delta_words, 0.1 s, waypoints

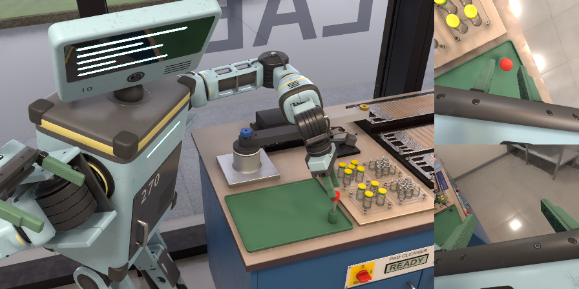R -275 411 522, 88 42 -22, -23 -4 -97, 110. L 284 735 932, 34 93 -16, -42 0 -91, 39. Base. Camera 860, -3 52 85, 100 5 0

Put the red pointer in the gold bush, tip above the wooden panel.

R right 0 tipaway 0 L right 4 down 10 near 2 tipaway 0 B500500500
